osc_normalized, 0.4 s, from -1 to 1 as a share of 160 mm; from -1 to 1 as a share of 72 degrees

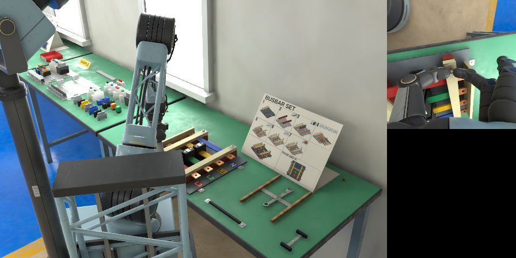R 675 -73 72, 19 8 -98, 90 39 20, 6, tips 0 -16 158, 30 108 170, 0 14 160, -30 107 170. Base. Camera -883 -93 1066, 86 -9 -49, -13 -99 -4

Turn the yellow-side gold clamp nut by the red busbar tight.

[-0.003, 0.002, -0.006, 0.001, -0.002, -0.362, 1.00, 0.000, 0.000, 0.000, 0.000, -0.040, 0.023, 0.000, -0.007, -0.001, 0.000, -0.045, 0.022, 0.000, 0.000, 0.000]
